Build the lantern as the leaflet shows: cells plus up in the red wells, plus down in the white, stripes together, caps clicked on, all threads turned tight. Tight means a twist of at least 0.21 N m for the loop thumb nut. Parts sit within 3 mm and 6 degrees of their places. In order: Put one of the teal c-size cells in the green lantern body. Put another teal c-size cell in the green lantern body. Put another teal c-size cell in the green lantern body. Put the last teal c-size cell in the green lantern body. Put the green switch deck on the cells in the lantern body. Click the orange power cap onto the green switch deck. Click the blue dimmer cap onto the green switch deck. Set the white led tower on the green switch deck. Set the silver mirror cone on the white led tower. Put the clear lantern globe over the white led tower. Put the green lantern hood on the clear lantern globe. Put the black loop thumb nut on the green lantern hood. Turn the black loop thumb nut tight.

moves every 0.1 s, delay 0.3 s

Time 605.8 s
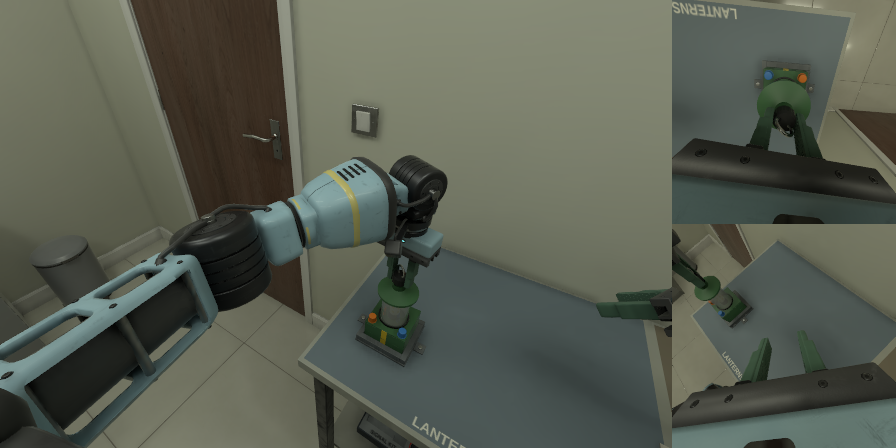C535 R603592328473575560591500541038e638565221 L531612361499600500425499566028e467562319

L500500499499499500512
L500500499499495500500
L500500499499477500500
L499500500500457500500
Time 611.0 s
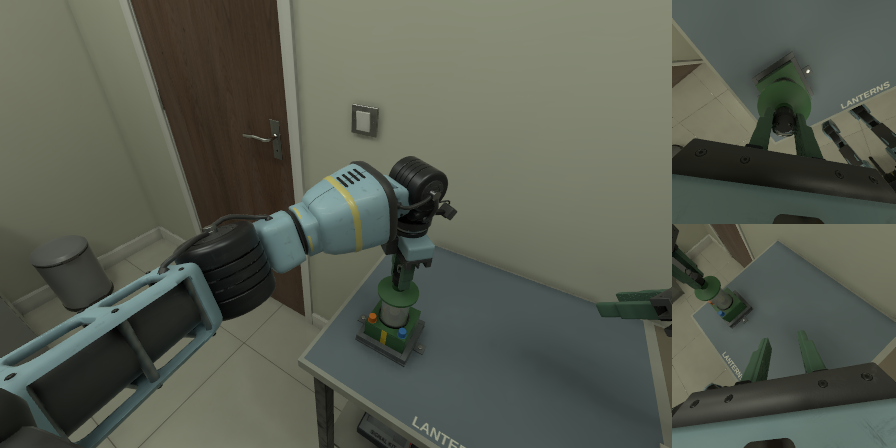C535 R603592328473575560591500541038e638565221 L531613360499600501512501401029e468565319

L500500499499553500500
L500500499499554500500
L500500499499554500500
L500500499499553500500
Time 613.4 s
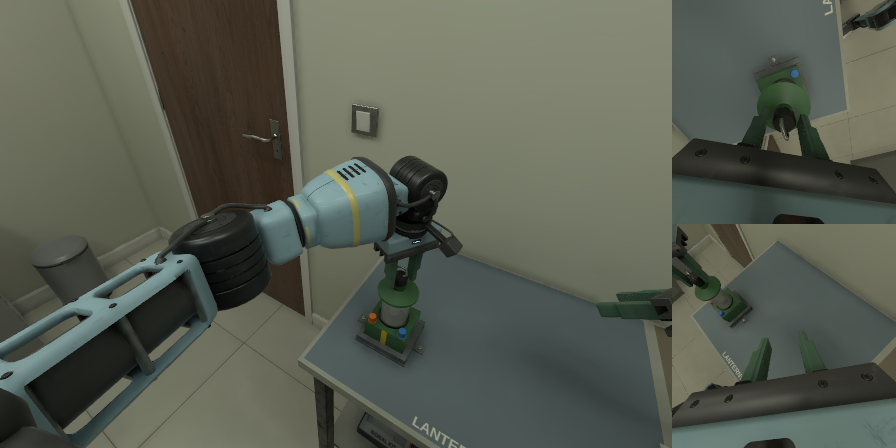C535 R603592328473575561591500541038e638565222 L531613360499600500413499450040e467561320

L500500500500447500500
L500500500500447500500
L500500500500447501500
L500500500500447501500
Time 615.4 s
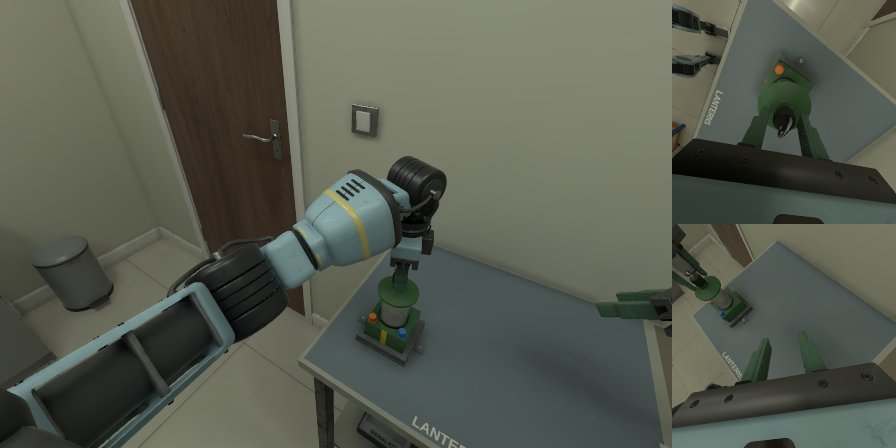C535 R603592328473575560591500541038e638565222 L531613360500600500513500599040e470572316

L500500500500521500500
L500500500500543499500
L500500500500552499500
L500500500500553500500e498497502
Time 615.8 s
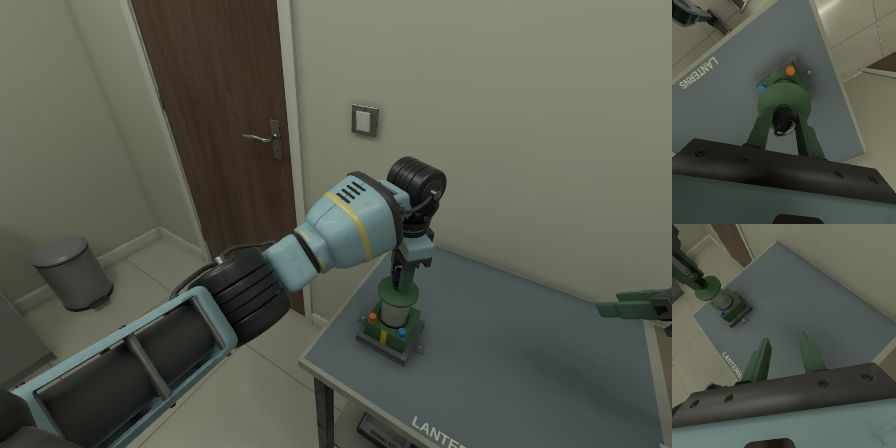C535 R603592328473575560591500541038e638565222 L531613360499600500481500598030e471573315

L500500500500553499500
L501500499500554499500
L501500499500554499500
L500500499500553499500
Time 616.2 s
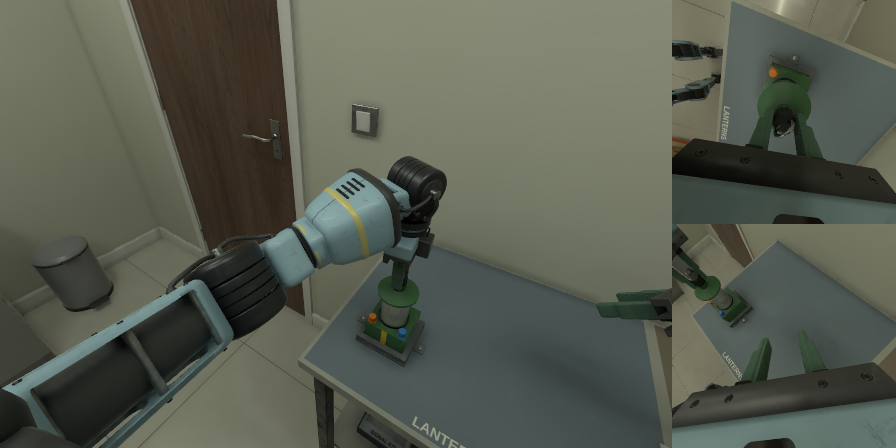C535 R603592328473575560591500541038e638565221 L531613360499600500555501583029e470571316

L500500499500553499500
L501500500499553499500
L501500500499553499500
L500500499500554499500
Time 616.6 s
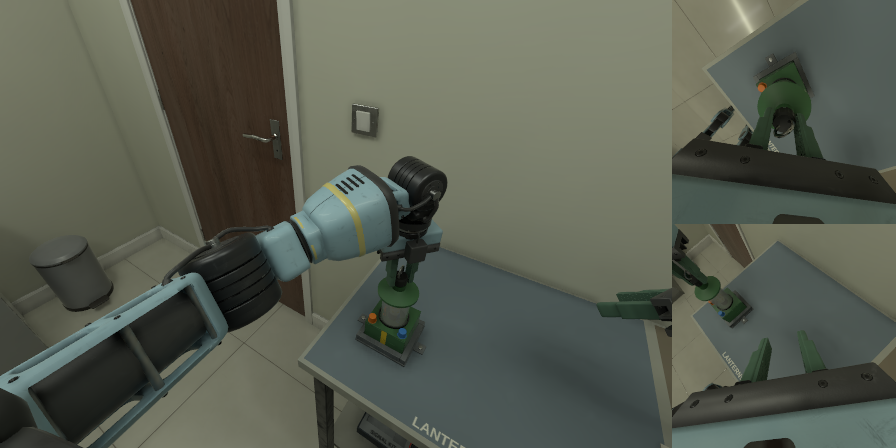C535 R603592328473575561591500541038e638565221 L531613360499600500599501517029e469568317

L500500499499554499500
L500500499499553499500e499499500
L500500499499553499500
L500500499499554499500
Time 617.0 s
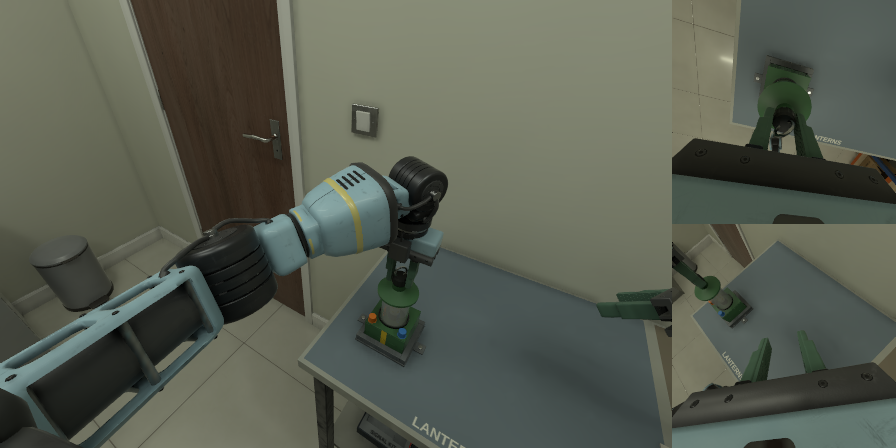C535 R603592328473575560591500541038e638565221 L531613360499600501580501440029e468566318

L500500499498554499500
L500500499498553499500
L500500499499553499500
L500500499499554499500
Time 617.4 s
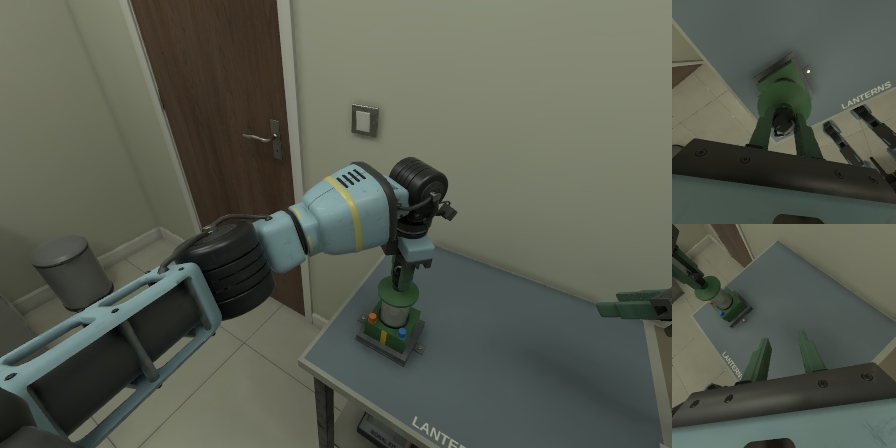C535 R603592328473575560591500541038e638565222 L531613360499600501511501401029e467565319

L500500499499553500500
L500500499499553500500
L500500500499554500500
L500500500499554500500
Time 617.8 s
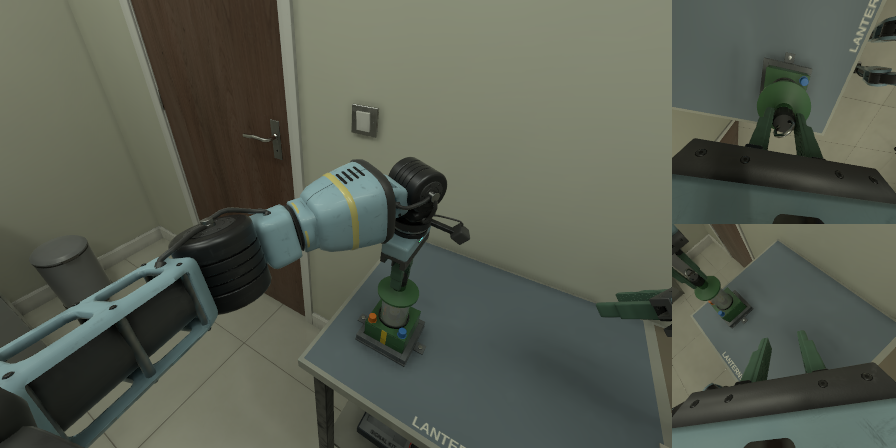C535 R603592328473575560591500541038e638565222 L531613360499600501436500423029e466563319

L500500499499553500500e501500500
L500500499499553500500
L500500499499553500500
L501500499499550500500
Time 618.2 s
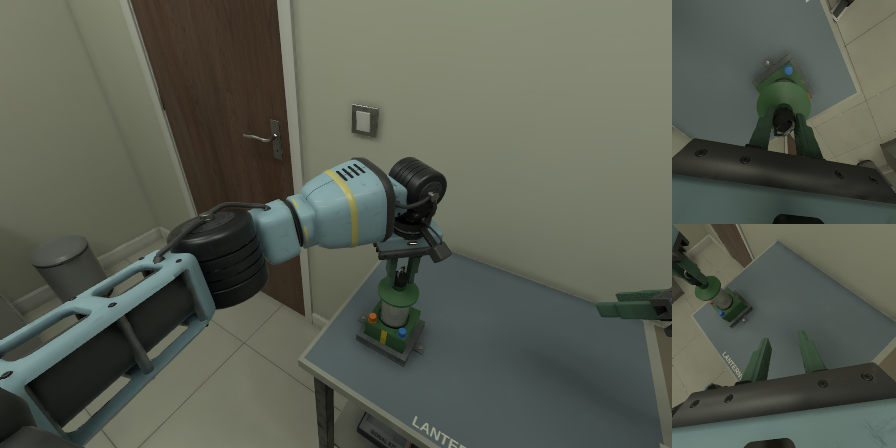C535 R603592328473575560591500541038e638565222 L531613360500600501400500494029e466561320

L501500500499531500500
L501500500499511500500
hold
L500500499
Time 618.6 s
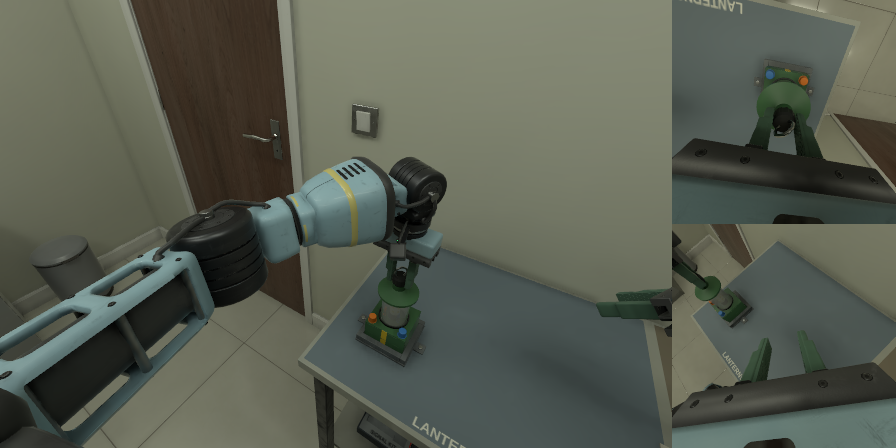C535 R603592328473575561591500541038e639565222 L531613360499600500422499563029e466560320

hold
hold
L501500499499500500511
L501500499499496500500
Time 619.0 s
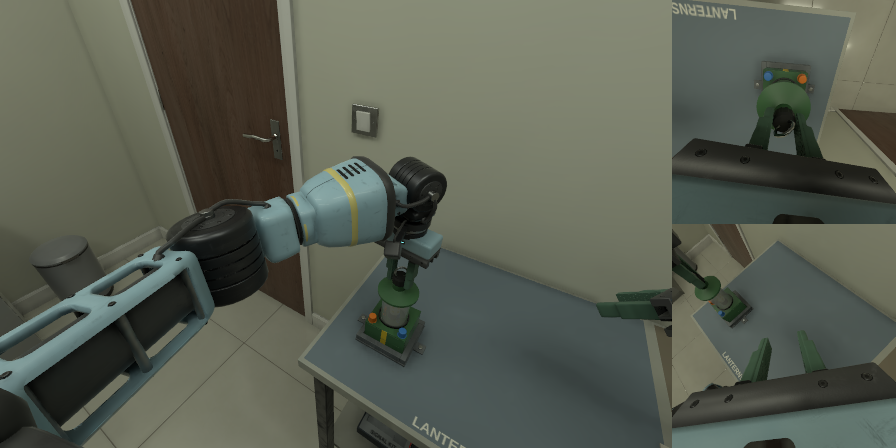C535 R603592328473575560591500541038e638565221 L531613360499600500425499566029e466560320

L501500499499477500500
L499500501500457500500
L499500501500448501500
L499500500500446501500
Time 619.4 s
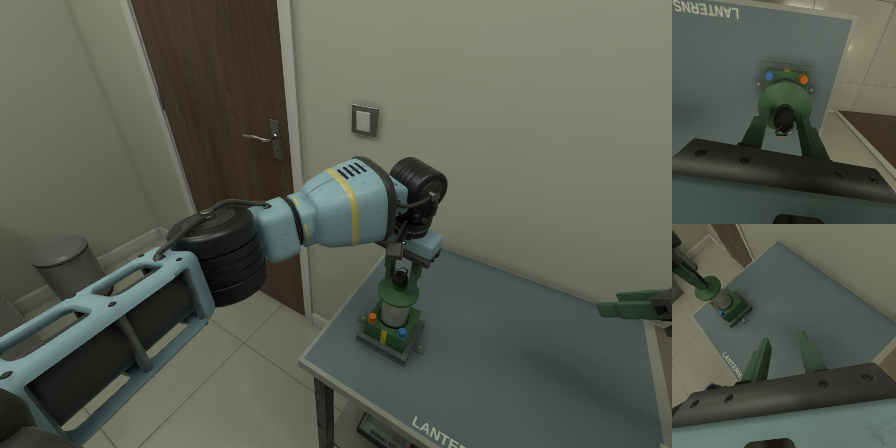C535 R603592328473575560591500541038e638565222 L532613360500600500421500561040e466560320

L500500500500447500500
L500500500500447500500e500506499
L500500500500447500500
L500501500500447501500
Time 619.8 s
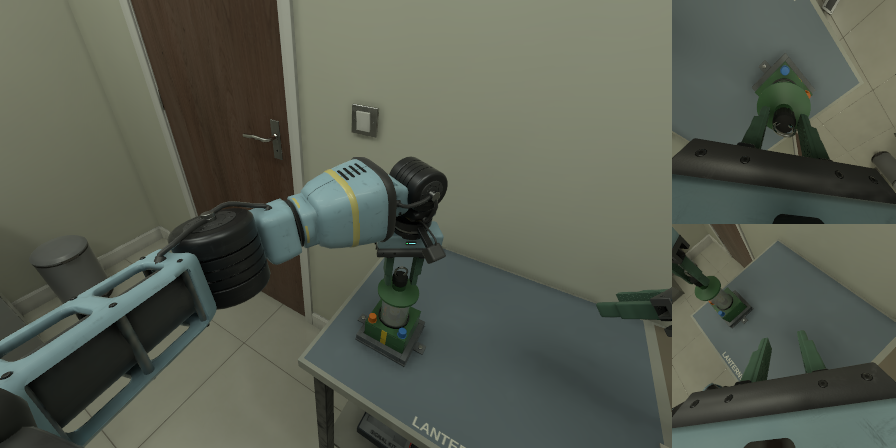C535 R603592328473575560591500541038e638565222 L531613360499600500401499487040e466561320

L500500500500447501500
L500500500500447500500
L500500500500447500500
L499500500500446500500
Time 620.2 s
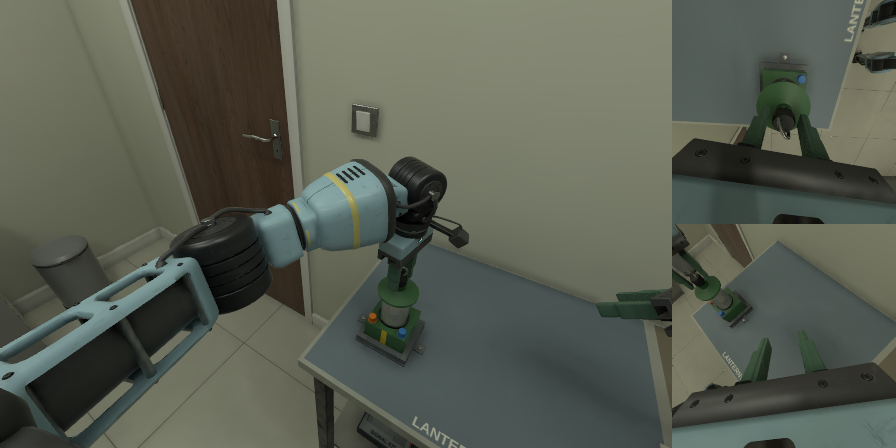C535 R603592328473575560591500541038e638565222 L531613360499600500441499420040e467563319

L500500500500446501500e502507498
L500500500500447501500
L500500500500447501500
L500500501500447500500
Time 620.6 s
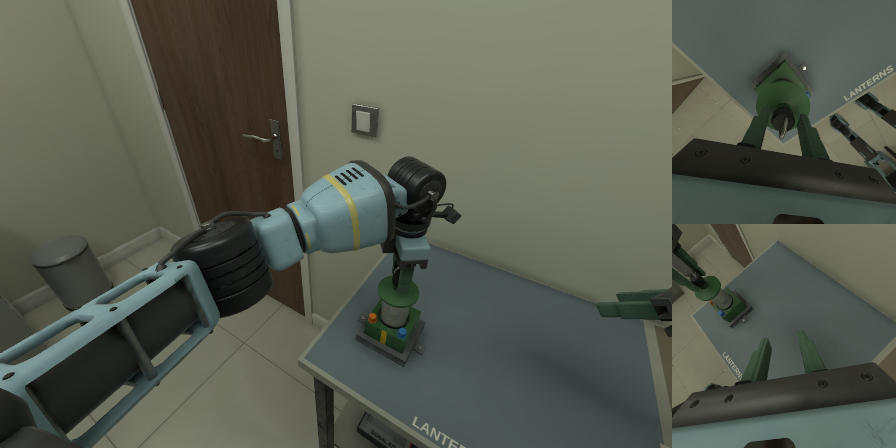C535 R603592328473575560591500541038e638565221 L531613360500600500518500402040e467564319

L500501500500447500500
L500500500500447501500
L501500499500447501500
L500500500500447501500
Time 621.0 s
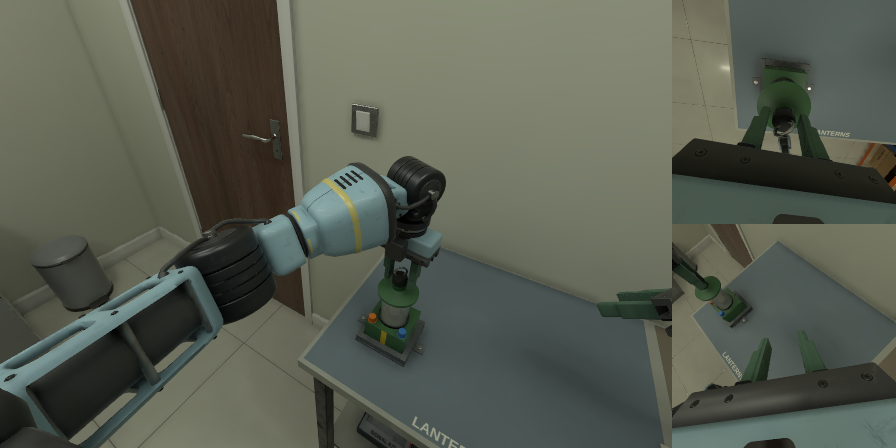C535 R603591328473575561591500541038e638565221 L531613360500600499583500445040e467566318

L500500500500447501500e504507496
L500500500500446501500
L500501500500447500500
L500500500500447500500
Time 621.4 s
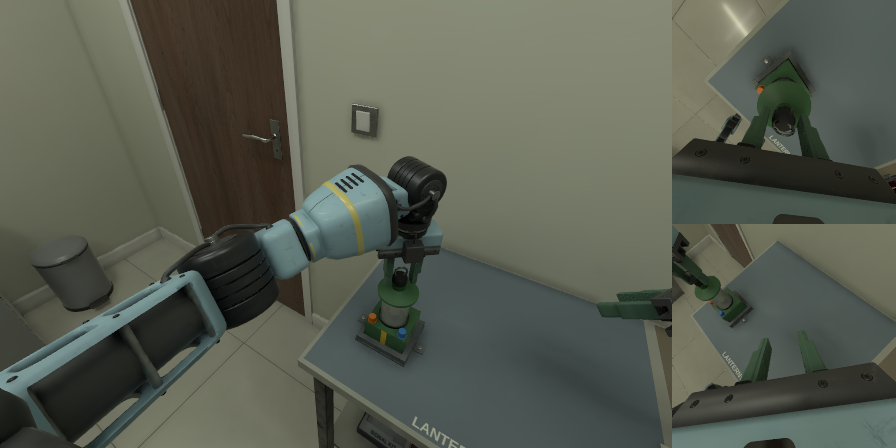C535 R603592328473575560591500541038e638565221 L531613360500600500597501522040e468568318

L499500500500447501500
L500500500500447501500
L500500500500446501500
L500501500500450501500
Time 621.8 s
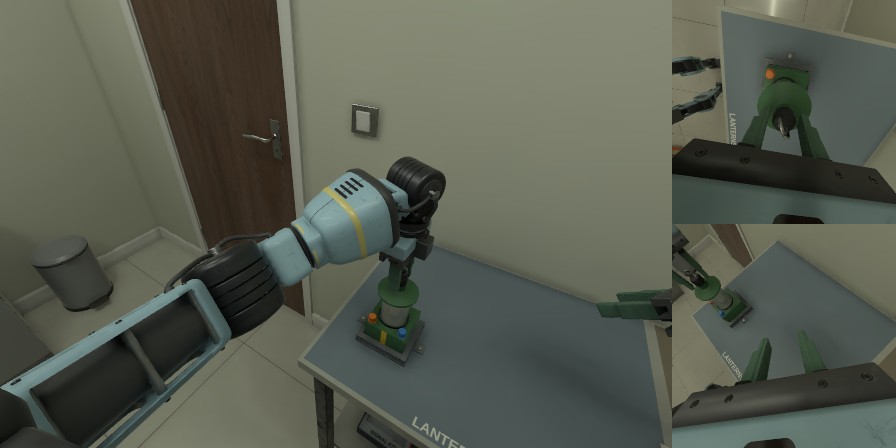C535 R603592328473575560591500541038e638565221 L531613360500600500551500586040e469571316

L500500500500469500500
L500500500500493500479
L500500500500521500500
L501500500500543499500
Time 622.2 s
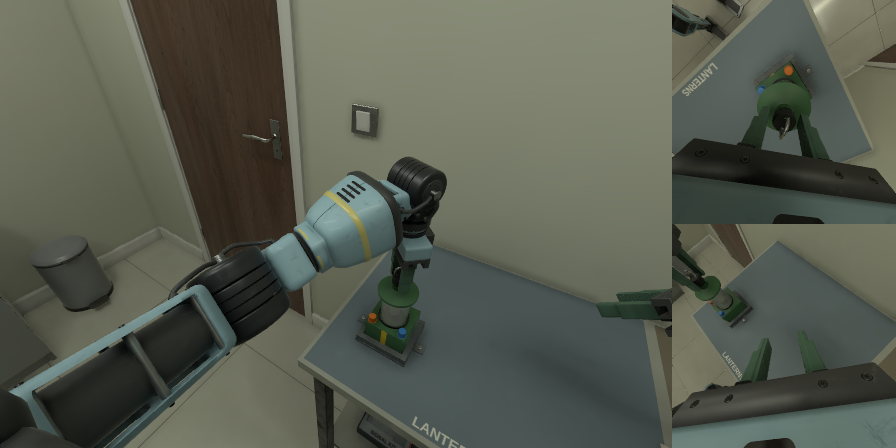C535 R603592328473575560591500541038e638565221 L531613360499600500479500598040e471572315

L501500500500552499500e498497501
L500500500500554499500
L500500499500554499500
L501500499500553499500
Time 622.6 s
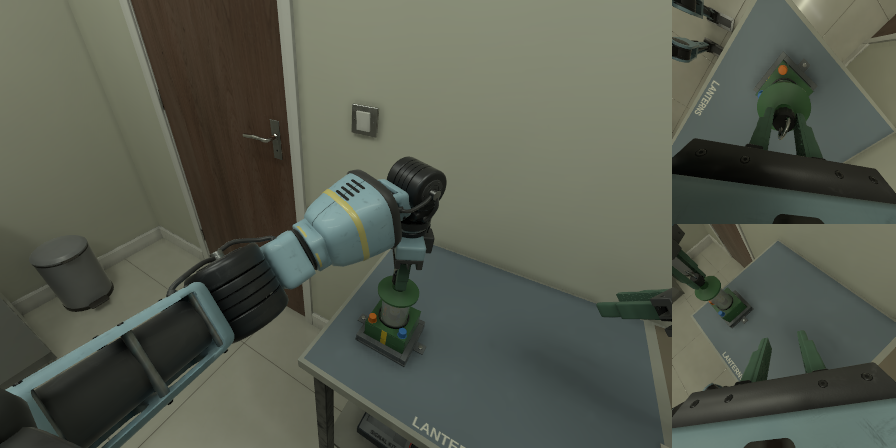C535 R603592328473575560591500541038e639565221 L531613360499600500518500598028e470572316

L501500499500553499500
L501500499500553499500
L501500499500554499500
L501500499499554499500
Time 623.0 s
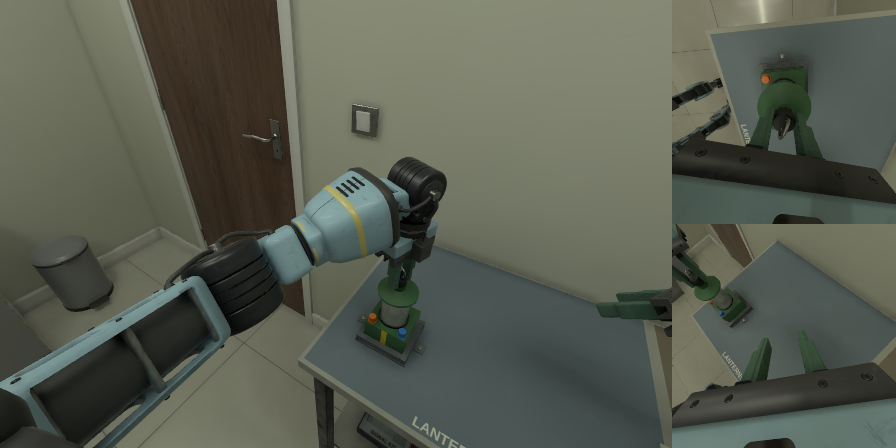C535 R603592328473575560591500541038e638565221 L531613360499600500584501555028e469570317

L500500499499554499500
L500500499499553499500
L500500499499553499500e498499501
L500500499499553499500
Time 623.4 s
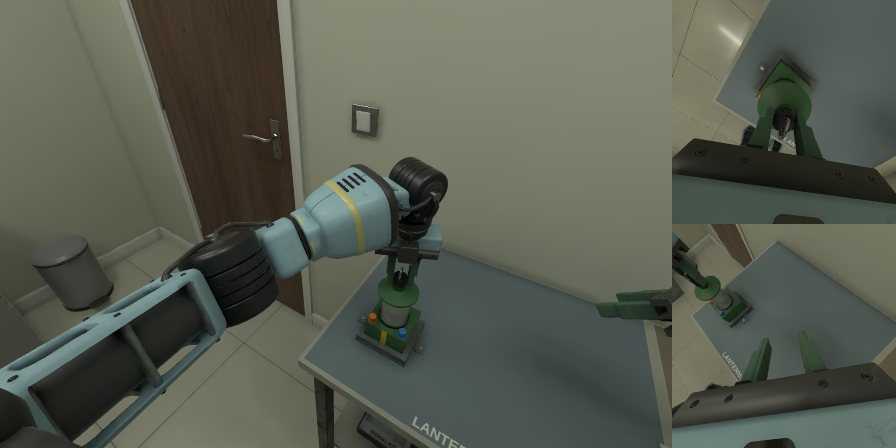C535 R603592328473575560591500541038e638565221 L531613360499600500597501477028e468567318

L500500499499554499500
L500500499498554499500
L500500499498553499500
L500500499498553499500
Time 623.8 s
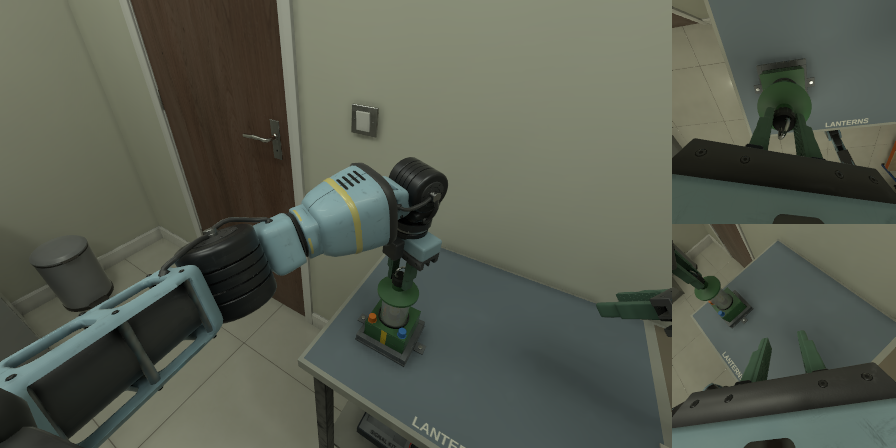C535 R603592328473575560591500541038e638565221 L531613360499600501550502414028e467566318

L500500499499554499500
L500500499499554500500
L500500499499553500500
L500500500499553500500
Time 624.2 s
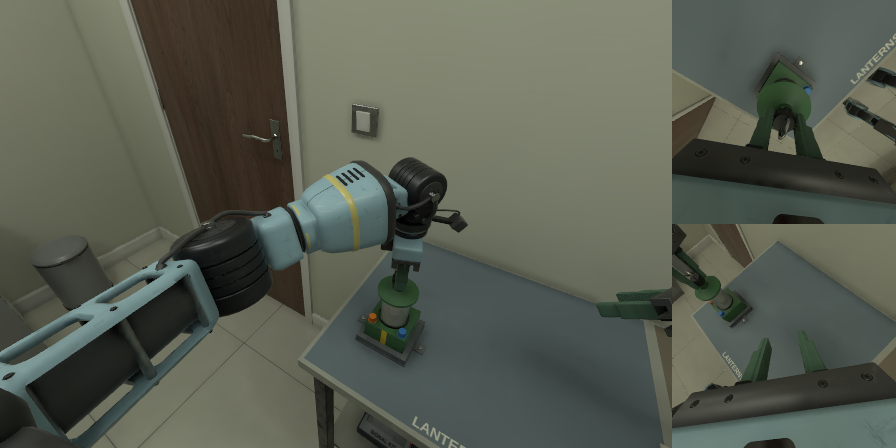C535 R603592328473575560591500541038e638565221 L531613360500600501472501404028e467564319

L500500500499553500500
L500500500499554500500e501500500
L500500500499554500500
L500500499500553500500
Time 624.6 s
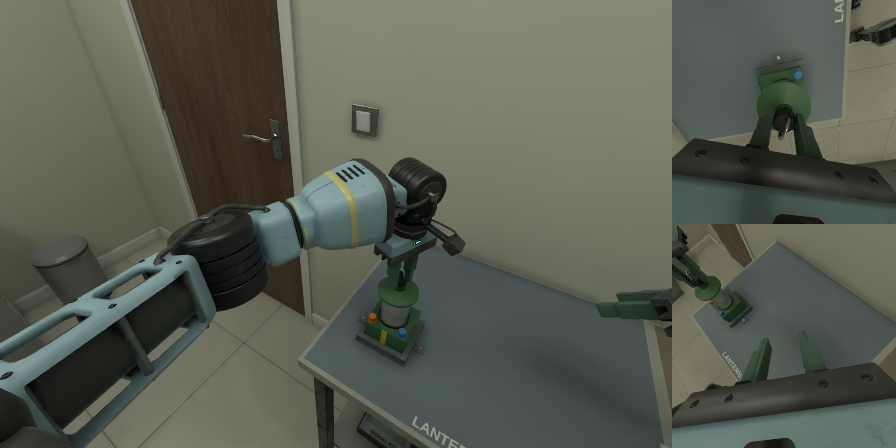C535 R603592328473575560591500541038e638565222 L531613360500600500411500455028e466562320

L500500500500553499500
L501500500500550499500
L501500500500531500500
L501500500500511499500
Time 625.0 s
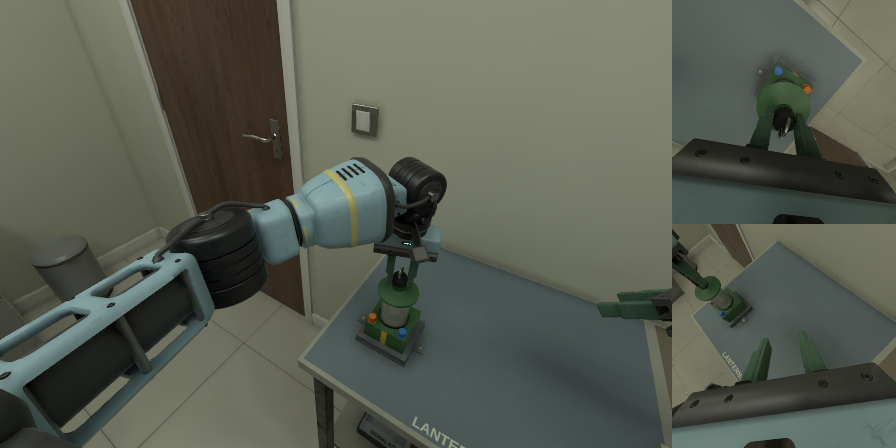C535 R603591328473575561591500541038e638565221 L531613360499600500406499533028e466561320

hold
hold
L501500500499500500512
L501500500499496500500
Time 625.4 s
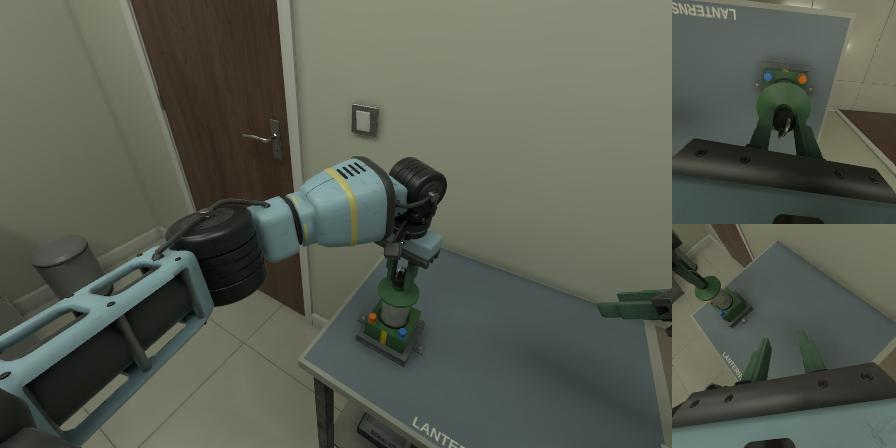C535 R603591328473575560591500541038e639565221 L531613360499600500425499566028e466560320

L500500500500477500500
L499500500500457500500
L499500500500449500500
L500500500500448500500
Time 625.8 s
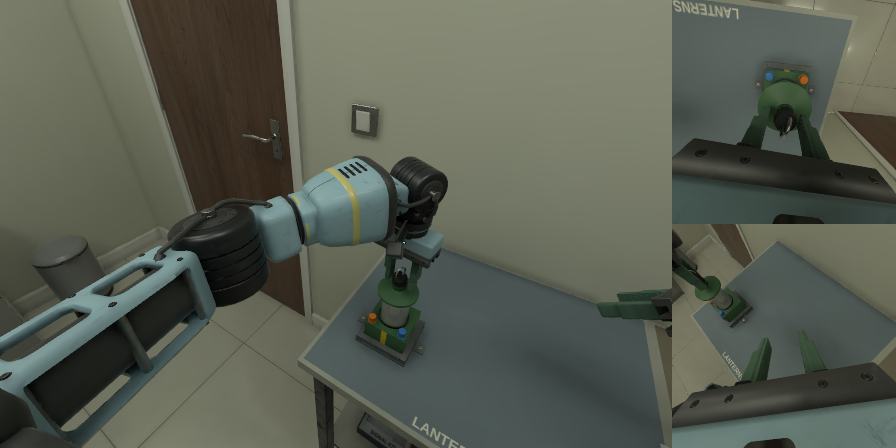C535 R603591328473575561591500541038e638565221 L531613360499600499421500561040e467560320

L500500500500448501500
L500500500500447501500e502506498
L500500500500447500500
L500501500500447500500
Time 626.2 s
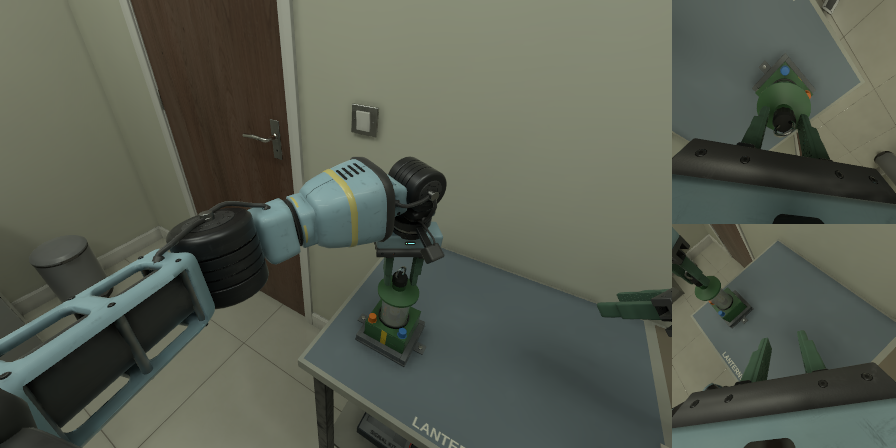C535 R603591328473575560591500541038e638565221 L531613360500600500401500489040e466561320

L499500500500447501500
L500500500500448501500
L500500500500448501500
L500500500500447500500
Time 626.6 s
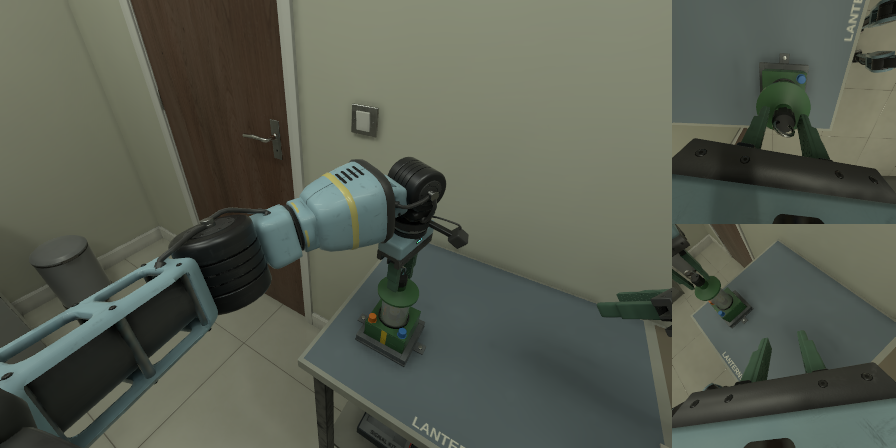C535 R603591328473575560591500541038e638565221 L531613360500600499439499421040e467563319

L500500500501447500500
L500501500500447501500
L500500500500448501500e504506497
L500500500500448501500
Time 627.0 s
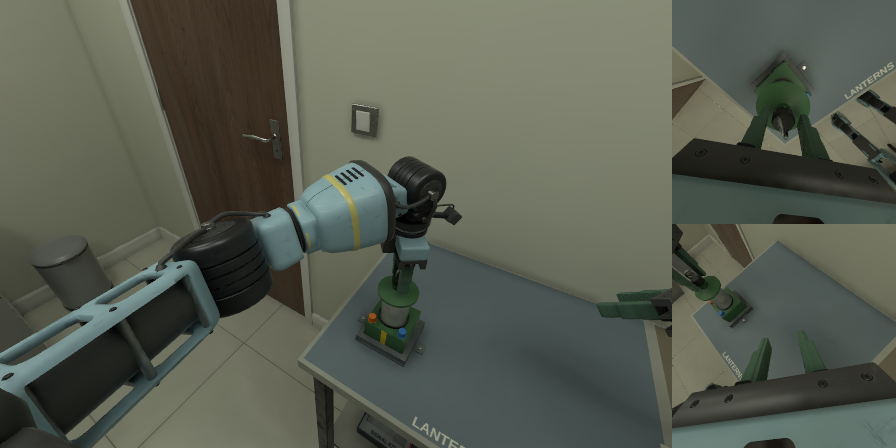C535 R603592328473575560591500541038e638565221 L531613360500600500515500401040e467564319

L500500500500448500500
L500500500500447500500
L500500500500447501500
L501500500500448501500
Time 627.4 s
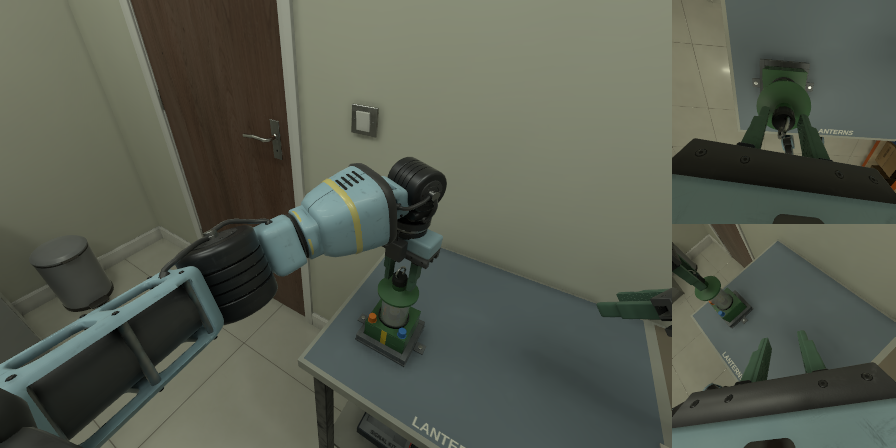C535 R603592328473575561591500541038e638565221 L531613360499600499581500441040e468566318

L500500500500448501500
L500500500500447500500
L500501500500447500500e503508496
L500500500500447501500
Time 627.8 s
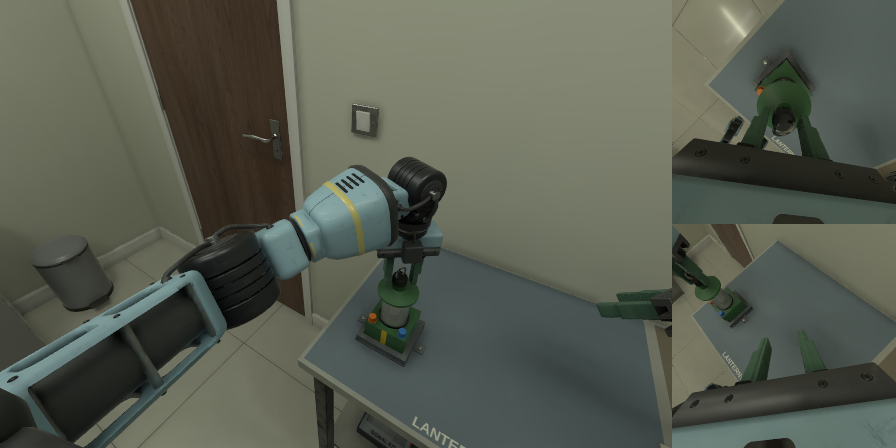C535 R603592328473575560591500541038e638565221 L531613360500600500598501517040e468568318

L500500500500448501500
L500500500500448501500
L500500500500447501500
L500500500500451500500
